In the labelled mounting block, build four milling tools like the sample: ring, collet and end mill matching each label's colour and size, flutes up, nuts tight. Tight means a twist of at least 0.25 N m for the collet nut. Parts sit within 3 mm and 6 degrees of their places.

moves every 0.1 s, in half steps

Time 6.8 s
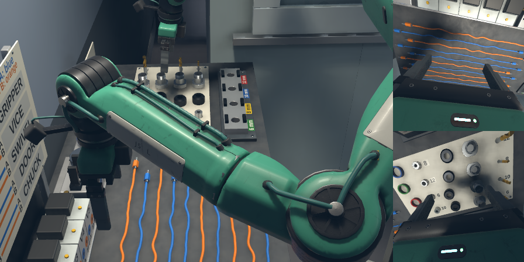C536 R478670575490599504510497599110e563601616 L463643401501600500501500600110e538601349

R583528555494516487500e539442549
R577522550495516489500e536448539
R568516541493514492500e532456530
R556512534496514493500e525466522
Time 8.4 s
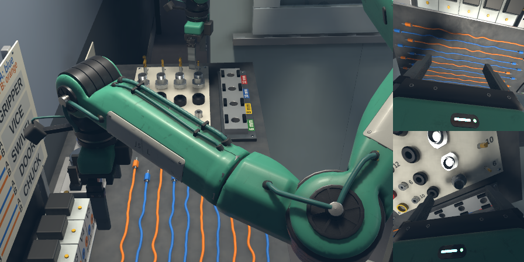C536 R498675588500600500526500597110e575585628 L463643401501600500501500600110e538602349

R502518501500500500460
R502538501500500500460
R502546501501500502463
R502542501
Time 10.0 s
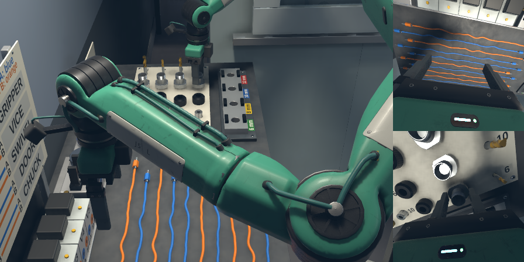C536 R498693588500600501526499597043e572594624 L463643401501600500501500600110e538602349

R502498499500500500472
R502498499
hold
hold
R502492499
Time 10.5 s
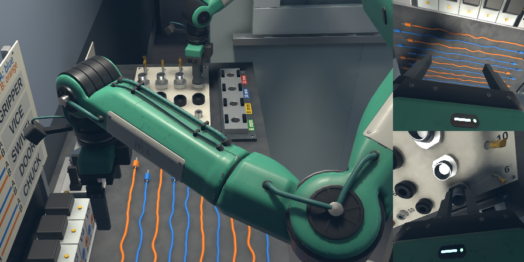C536 R498693588500600501526499597027e572594624 L463643401501600500501500600110e538602349

R504470499
R509448504
R540442517
R577452534
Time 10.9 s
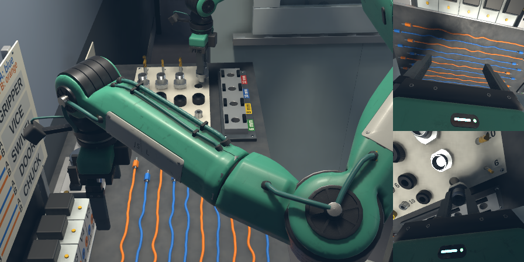C536 R503684591500600501526499597027e576589627 L462643401501600500501500600110e538602349

R596470545
R597486547
R577502536
R550512523
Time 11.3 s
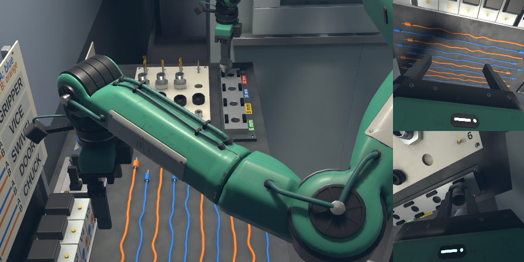C536 R521683599500600500526500597027e588575634 L463643401501600500501500600110e538602349

R526512509
hold
hold
hold
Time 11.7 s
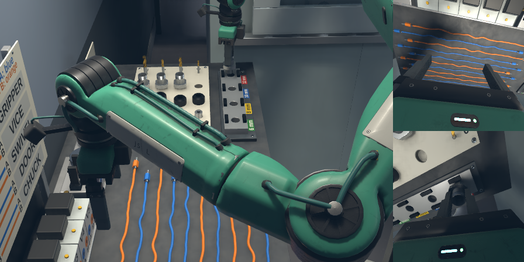C536 R522685600500600501526499597027e589574634 L462643401501600500501500600110e538602349

hold
R504498499
R506502498
R507506496
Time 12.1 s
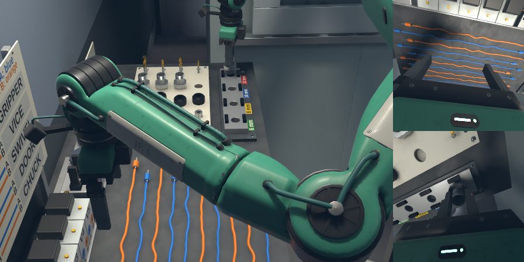C536 R523685600500600501526499597027e589574634 L463643401501600500501500600110e538602349

R507506496
R506506498
R504506499
R503506497
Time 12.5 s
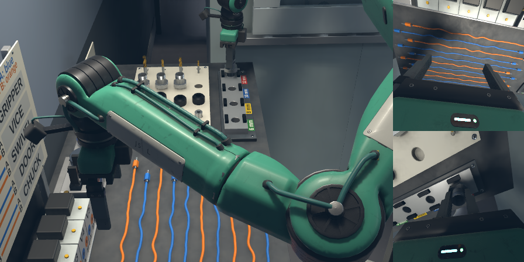C536 R523687600500600501526500597027e589575634 L463643401501600500501500600110e538602349

R501506498
R502506499
R504506499
R504506499
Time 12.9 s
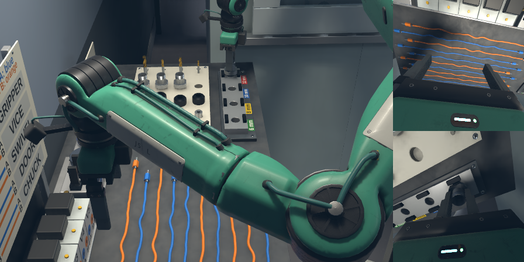C536 R523690600500600501526500597027e589576634 L463643401501600500501500600110e538602349

R501508498
R501506498
R501506498
hold
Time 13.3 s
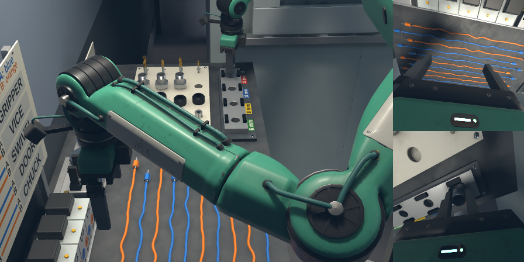C536 R523692600500600501526499597027e588578633 L463643401501600500501500600110e538602349

hold
hold
hold
R502496499
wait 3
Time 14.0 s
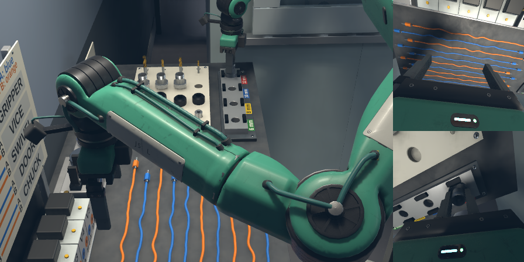C536 R523692600500600501526499597027e588578633 L463643401501600500501500600110e538602349

R501498498500500500512
hold
hold
R502498499
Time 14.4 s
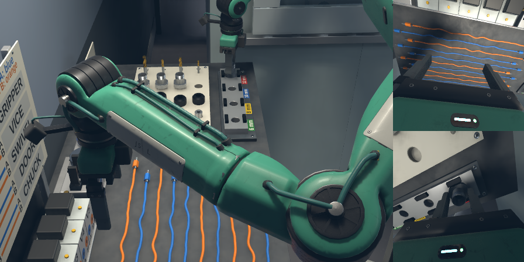C536 R523692600500600500526500597039e588578633 L463643401501600500501500600110e538602349

R502490499500500500504
R501472498
R490456495
R467446487
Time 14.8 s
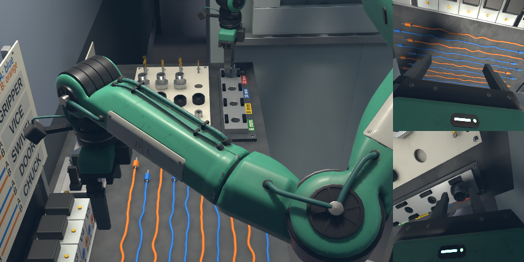C536 R522685600500600500526500597043e589576634 L463643401501600500501500600110e538602349

R442452481
R419476474
R411498472
R406506471
